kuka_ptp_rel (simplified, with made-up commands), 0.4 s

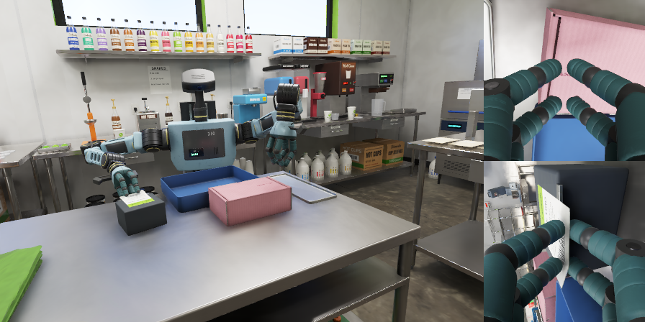R joints 121 105 -125 135 -119 23 22, 501 -286 78, 86 38 -34, -31 -14 -94, 0, tips 19 -7 131, 19 8 131, -19 7 131, -19 -10 131. L joints 116 31 -99 59 -67 97 -38, 583 206 159, 6 -16 -98, 38 -91 18, 3, tips 19 10 131, 19 -10 131, -19 -10 131, -19 10 131. Torso joints 570. Base. Camera 1450 -117 390, -95 21 -24, 23 97 -5

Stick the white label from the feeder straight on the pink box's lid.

R: PTP_REL {A1 1.62, A2 -2.19, A3 4.59, A4 -0.43, A5 4.85, A6 3.51, A7 -0.04}
R: SET_thumb({thumb_x 0.0, thumb_y 6.2, thumb_z -3.3})
R: SET_index({index_x 0.0, index_y -8.4, index_z -5.2})
R: SET_middle({middle_x 0.0, middle_y -10.0, middle_z -5.4})
R: SET_ring({ring_x 0.0, ring_y 8.3, ring_z -4.3})
L: GRIP(3.5)
